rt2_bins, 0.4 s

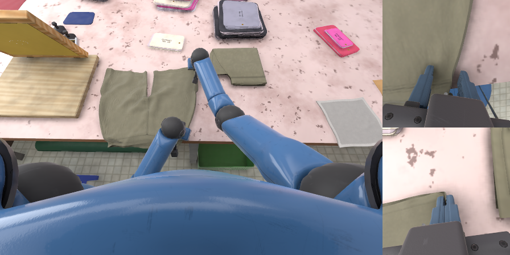R 765 -23 34, 56 6 -83, 6 -100 -3, 3. L 363 44 18, 27 -8 -96, -31 -95 0, 42. Base. Head 0 66. Camera 89 0 714, 41 0 -91, 0 -100 0

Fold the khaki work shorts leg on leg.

0 128 128 128 128 128 128 241 128 128 128 129 128 128 157 128 128 128 128 128
